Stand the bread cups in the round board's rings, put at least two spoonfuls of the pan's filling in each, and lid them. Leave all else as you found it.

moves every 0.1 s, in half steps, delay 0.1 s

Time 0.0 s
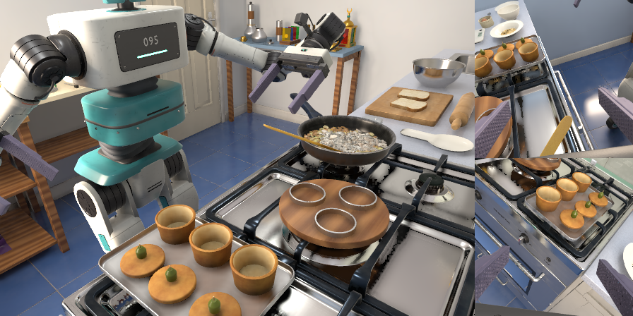C528 R406586383577562484491486401128e336598442 L519573452438557446437505578128e533573547

hold
B496500506
B487500521
B476499538
R500498503 L500498506 B468499551
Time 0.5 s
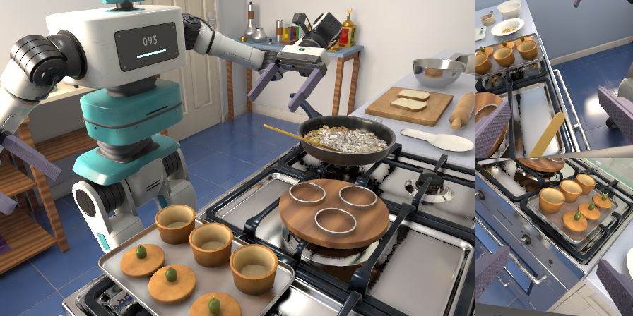C528 R410586385578562489497486401128e336598440 L518573461441557443433505574128e526573557

L498498504 B466498555
B470498549
B479499535
B490500516
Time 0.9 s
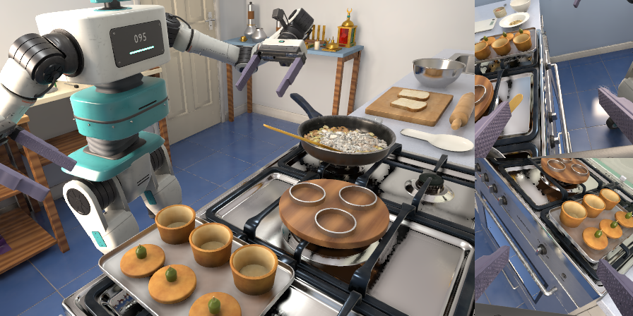C528 R415586392579562499510486402128e335598437 L513573483450557435423505564128e510573576

R499500498 L502502496
hold
R500502500
hold
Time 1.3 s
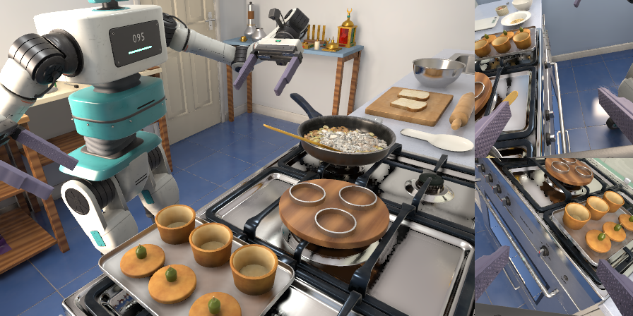C528 R416586393578562501512486402128e335598437 L512573484450557434422505563128e506573580

hold
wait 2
R501500502
R507500502502500499500
R514500501503498497500
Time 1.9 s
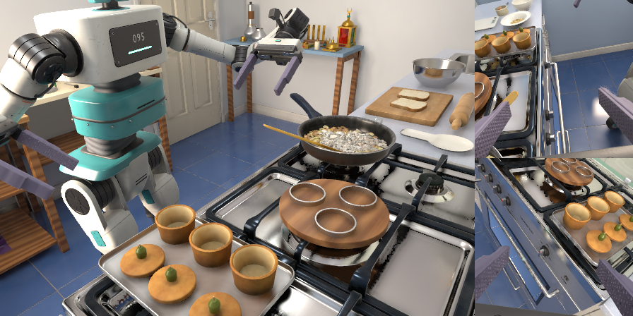C528 R416586393579562501512486402128e335598437 L512573484450557434423505563128e506573580

R521498503505496496500e514506486
R529496507507496496500e520510480
R536496509509496495500e523512478
R543494511509494495500e526512475
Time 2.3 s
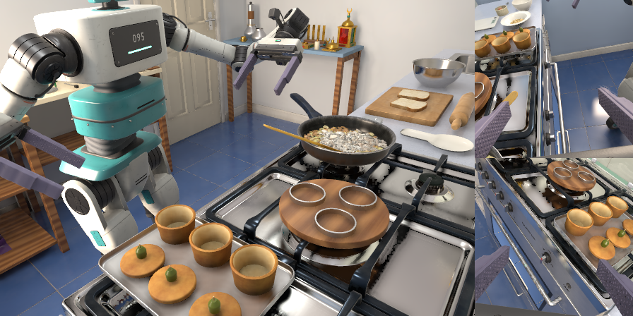C528 R422585394580560506514490401128e339600433 L512573484450557434423505563128e506573580

R548492514509494495500e532512470
R555490519510492494500e535512468
R561488522513490494500e540510464
R562486524513490497500e545508460
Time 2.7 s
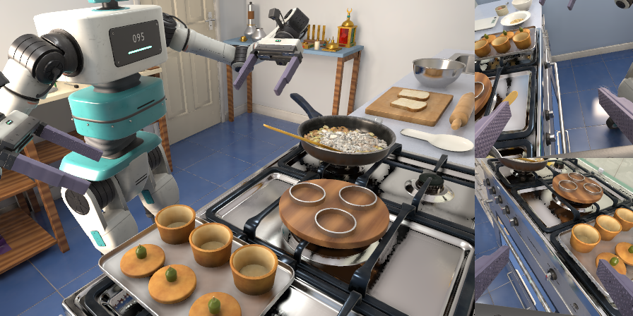C528 R431584397582556513518496402128e344602427 L512573484450557434422505563128e506573580

R564484527512490498500e549506459
R567482533512488498500e550502457
R568480537513488500500e553498455
R565478540510488502500e555494451
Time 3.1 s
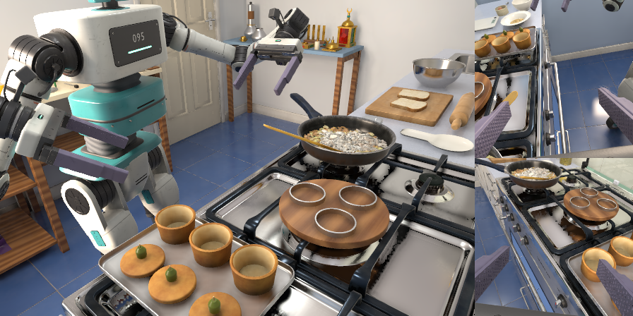C528 R447580404581553527528506404128e358603415 L512573484450557434422505563128e506573580

R565478542508490504500e557488449
R563478544508490506500e557482452
R557480543506490508500e557476452
R553484541503492510500e557470452
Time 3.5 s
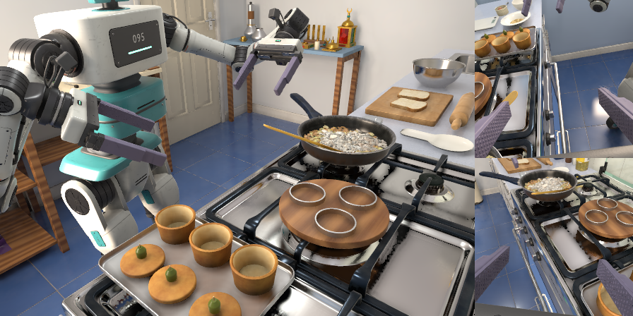C528 R460576413576554536535513407128e367600406 L512573484450557434422505563128e506573580

R549488542502496514500e555466454
R545490538500498516500
R538494533497500515500
R535500526496504517500e540450461
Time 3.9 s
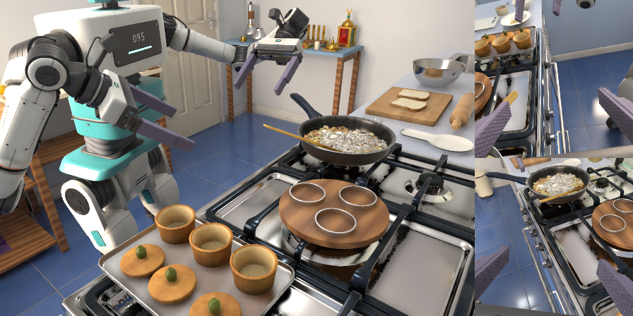C528 R471573421568561540537519409128e379592396 L512573484450557434422505563128e506573580

R531504518494508518500e536446462
R526508509493512519500e530442464
R521510500491516518500e523440468
R516512491491518518500e515440471
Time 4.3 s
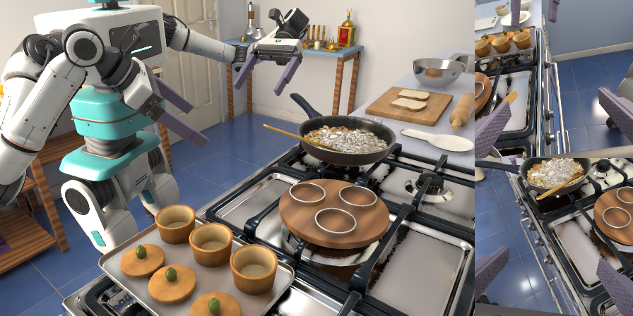C528 R478574426561572533529519406128e387580387 L512573484450557434422505563128e506573580

R514516483491520518500e509440474
R509516474492524515500e502440477
R504516465490528513500e496440480
R501516457490528513500e497444484
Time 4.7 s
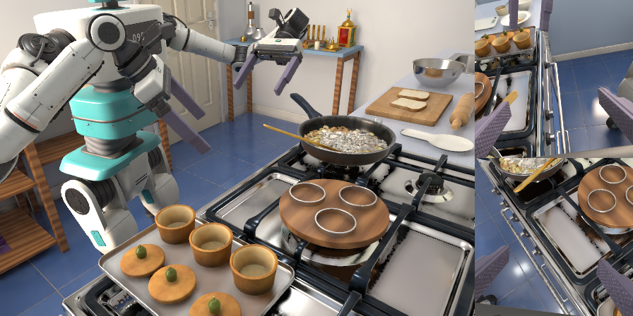C528 R481578421554583516508514401128e390563380 L512573484450557434423505563128e506573580

R498514452491530511500e492448488
R495514447492532509500e487452490
R492512444494532508500e482454491
R489510444492530506500e485458494
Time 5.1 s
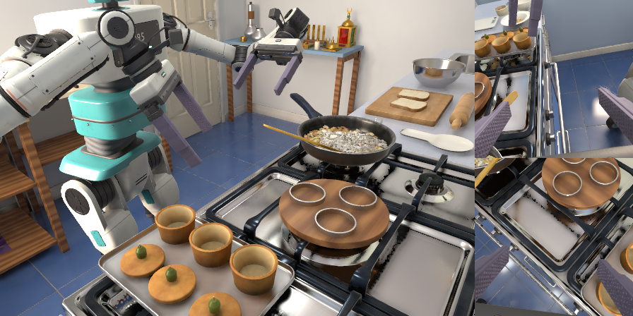C528 R481581412549587500487508401128e388555378 L512573484450557434423505563128e506573580

R486510443494530505500e478464495
R483508443495530504500e476470497
R483506446497530503500e480472498
R481506450496528501500e482476500
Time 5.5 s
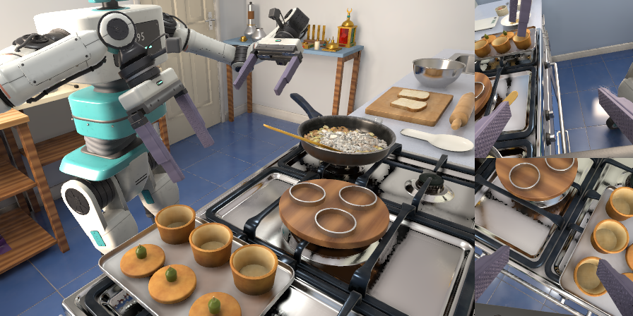C528 R477583398543589484461503408128e383545377 L512573484450557434423505563128e506573580

R481506453496524501500e482478500
R481506459498522501500e484484500
R483504462497520500500e486488499
R486504468497518500500e487488500 Le501498502
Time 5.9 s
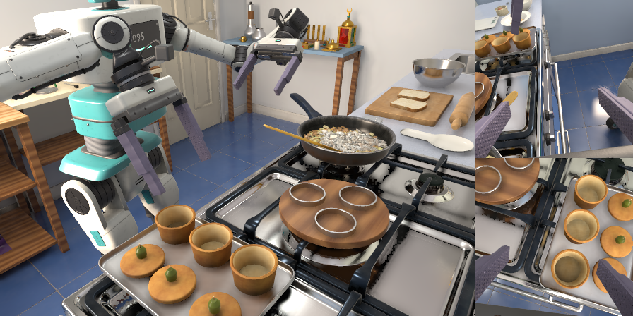C528 R473584388539589475445501417128e379542377 L512573484450557434423505563128e506573580

R487502475500516500500e488488502
R489502481500512500500e493496501
R491502484500508500500e494496502
R494502490500506500500e496496501
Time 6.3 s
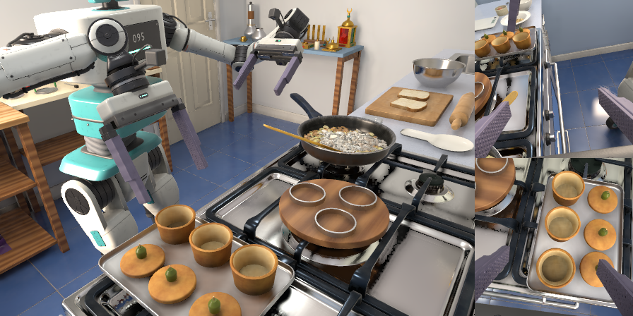C528 R471585383536588471437500423128e377540378 L512573484450557434423505563128e506572580

hold
R499500498
hold
R500500500
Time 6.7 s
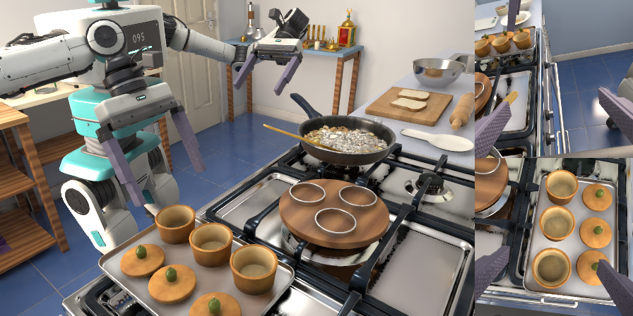C528 R470585381536588470435500424128e376540378 L512573484450557434423505563128e506572580

hold
R501506502498500501462
R500522500
R500538500
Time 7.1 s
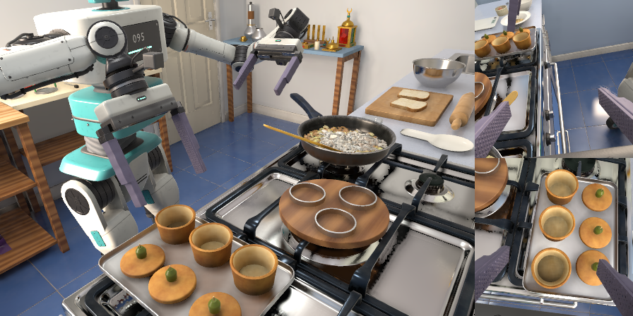C528 R470587381535588469435499424128e376540378 L512573484450557434423505563128e506572580

R500548500
R499548498499500498500
R497536500
R500520500
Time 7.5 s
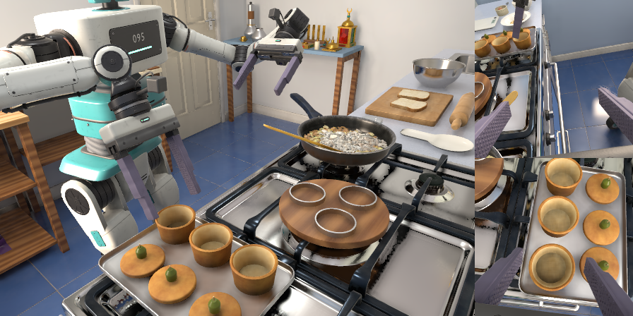C528 R470596381536588469434499424090e375543378 L512573484450557434423505563128e506572580

R501508502
hold
hold
R499516498500500500497
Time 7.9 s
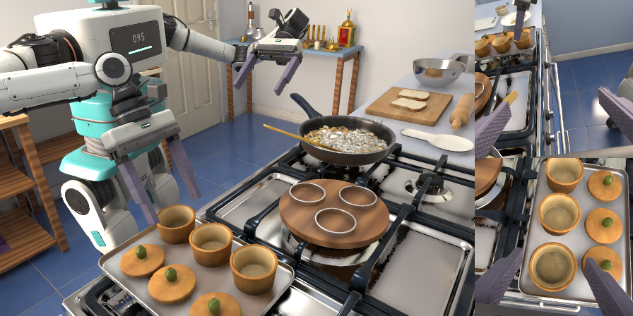C528 R470597381536588469434500424090e375543378 L512573484450557434423505563128e506572580

R499532498501500502496
R497536500
R500528500502500499500
R500514500500500497497
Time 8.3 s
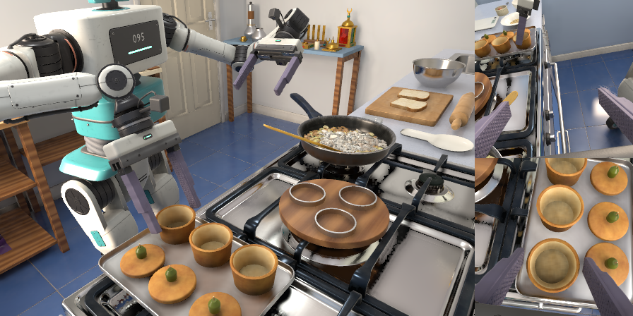C528 R470604381535588469435500424086e375544378 L512573484450557434423505563128e506572580

R500504500
R498500501500500500497
hold
R500500500500500500497
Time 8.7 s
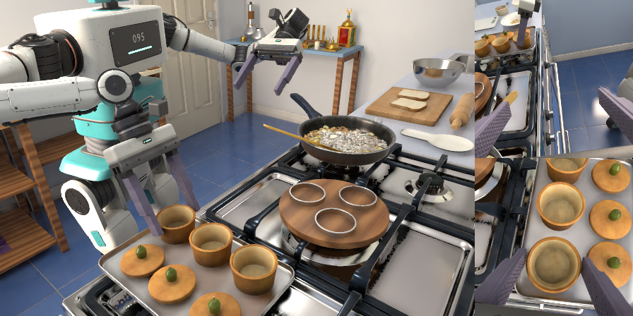C528 R470605381536588469434500424080e374544378 L512573484450557434423505563128e506572580

hold
R499500498500500500497
hold
R500500500
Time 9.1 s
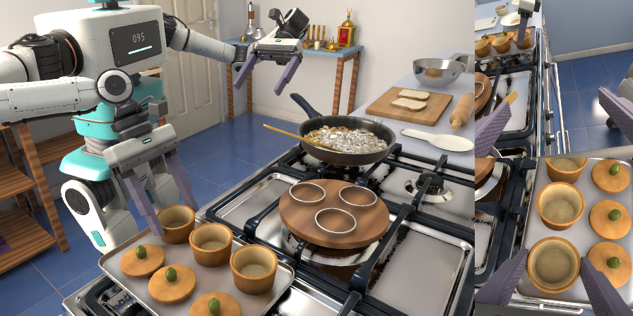C528 R470605381536588469435500424075e374544378 L512573484450557434423505563128e506572580

hold
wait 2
R500474500
R503444500
R519424507500498500500
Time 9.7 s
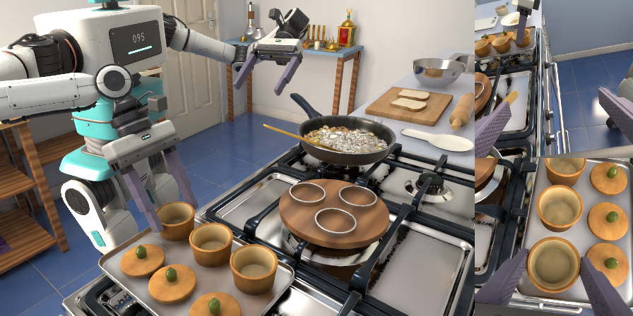C528 R470599381536588469434500424075e374543378 L512573484450557434423505563128e506572580

R541424515498494501500e550478494 Le500500500
R570450524498488501500
R592480532500484500500
R602496537502482499500
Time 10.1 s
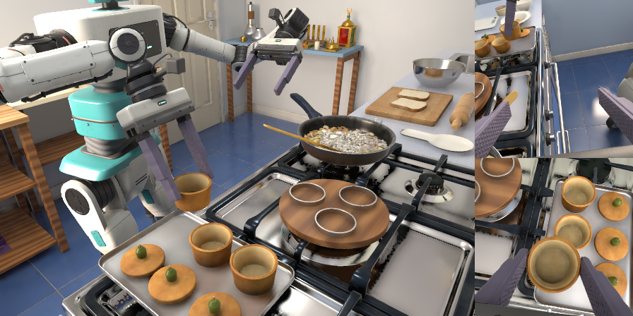C528 R484588386538588472441500419075e389540377 L512573484450557434422505563128e506572580

R603500539500482500500
R603500539500482500500
R603502539499482498500
R603500539500482497500
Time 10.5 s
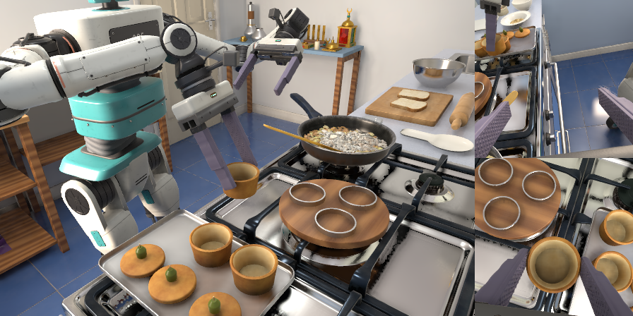C528 R504588393540589477451500413075e405540380 L512573484450557434422505563128e506572580

R603500539500482497500
R605500537499482498500
R601504535499482498500e580492548
R583516530500486497500
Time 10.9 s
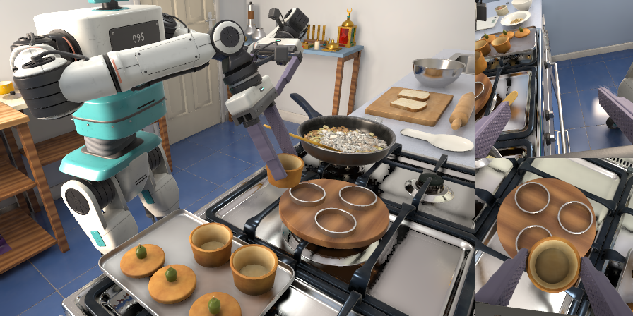C528 R529588403543589484465500406075e429540391 L512573484450557434422505563128e506573580

R562528521500490497500
R532538510499494498500
R510536502
R502522499
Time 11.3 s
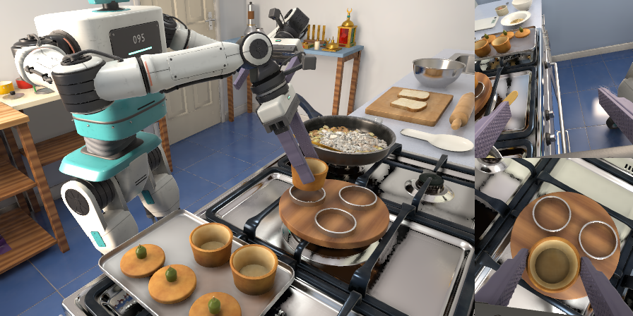C528 R537594406544589485469500405075e435542395 L512573484450557434422505563128e506573580

hold
hold
hold
R499512498
R497526500
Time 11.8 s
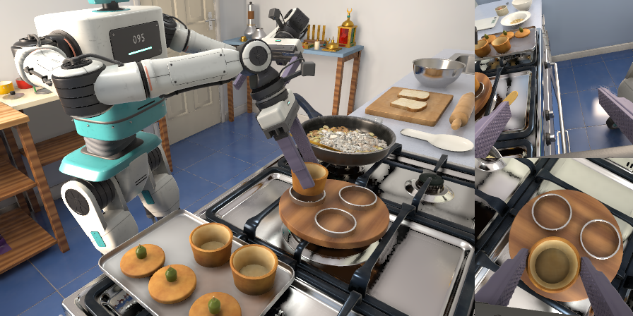C528 R537596406545588485469500405075e435543395 L512573484450557434423505563128e506573580

R497528500
R500522500500500500515
R500512500
hold
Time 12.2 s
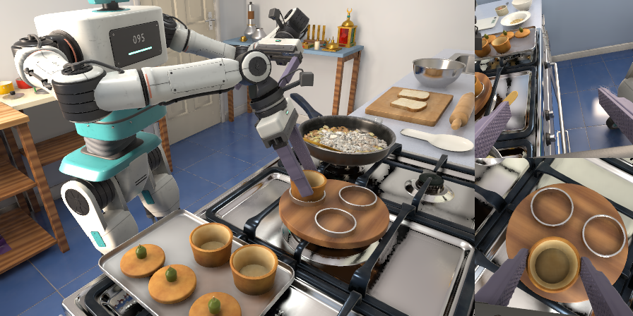C528 R537602406545588485469500405077e435546395 L512573484450557434423505563128e506573580

hold
hold
hold
R500474500
R497448497
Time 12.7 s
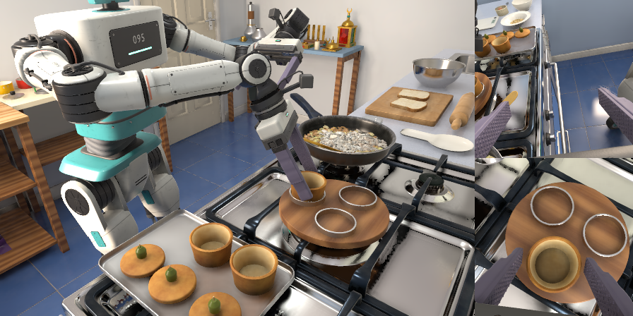C528 R537601406544588485469500405090e434545395 L512573484450557434423505563128e506573580

R480434483500504500500
R458442465500510500500
R436466446500516497500
R423494437500518497500
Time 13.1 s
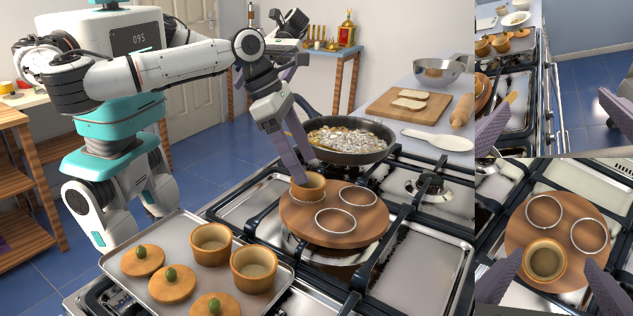C528 R531589401545588483464500407090e427540389 L512573485450557434423505563128e506573580

R416506432500520500500
R416506432500520500500
R418506433499520498500
R418508433499520498500
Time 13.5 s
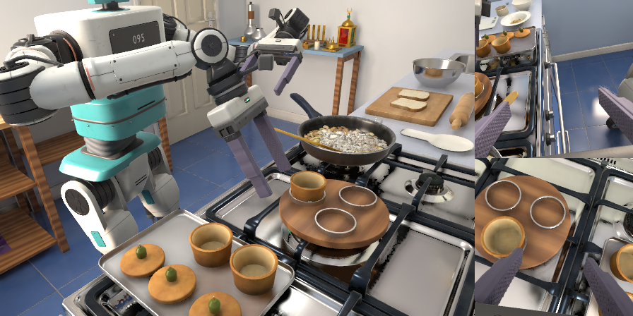C528 R512589386543587476451501413090e409542381 L512573484450557434423505563128e506573580

R418508433500520500500
R418508433500518500500e422496485
R424514438499516498500
R436524449499516498500
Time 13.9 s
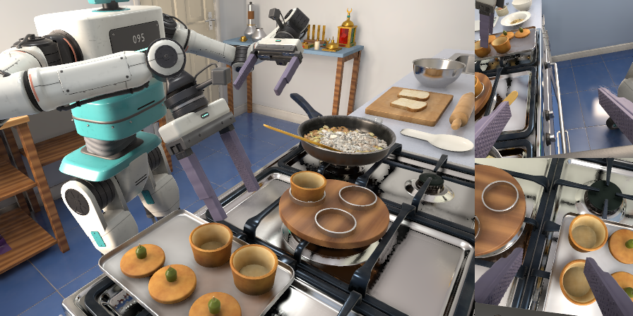C528 R497591373541586470440501420090e396542378 L512573484450557434423505563128e506573580

R463534471
R489532491
R500520500
hold
